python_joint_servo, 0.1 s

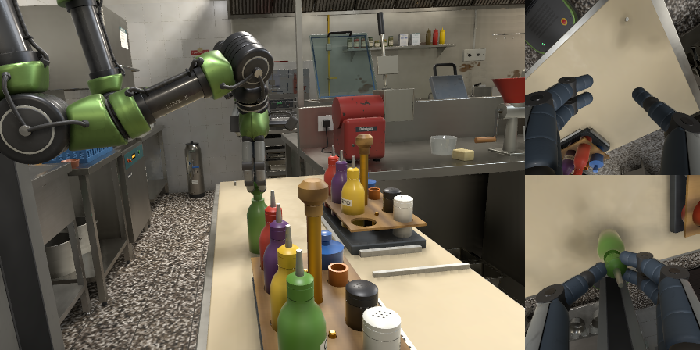R joints -9 2 109 33 -96 118, 472 -106 1055, -1 -8 -100, -19 -98 8, 14, tips 0 -14 143, 12 17 146, -12 17 146. L joints 12 2 117 -22 -85 -149, 491 347 1107, 0 0 -100, 68 74 0, 47, tips 0 33 146, 12 -31 147, -12 -31 146. Torso joints 827. Base. Camera 415 -814 1238, 9 97 -23, 99 -11 -5
right.servo_j([-0.165, 0.035, 1.905, 0.577, -1.672, 2.068])
right.gripper.move(0.014)
right.move_thumb(0.000, -0.014, 0.143)
right.move_index(0.012, 0.017, 0.146)
right.move_middle(-0.012, 0.017, 0.146)
left.servo_j([0.201, 0.035, 2.050, -0.387, -1.491, -2.604])
left.gripper.move(0.047)
left.move_thumb(0.000, 0.033, 0.146)
left.move_index(0.012, -0.031, 0.147)
left.move_middle(-0.012, -0.031, 0.146)
torso.move(0.827)
base.move(0.000, 0.000, 0.000)

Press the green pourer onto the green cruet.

right.servo_j([-0.187, 0.041, 1.851, 0.539, -1.643, 2.063])
right.gripper.move(0.000)
right.move_thumb(0.000, 0.018, 0.124)
right.move_index(0.012, -0.015, 0.129)
right.move_middle(-0.012, -0.015, 0.129)
left.move_thumb(0.000, 0.032, 0.145)
